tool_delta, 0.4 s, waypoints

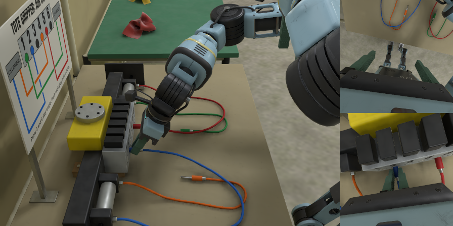R -102 654 778, -50 87 1, 2 0 100, 12. L 239 336 682, 0 100 0, 2 0 100, 110. Camera 713, -1 57 82, 100 2 0

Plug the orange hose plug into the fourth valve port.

R498499499500500500516 L499500500
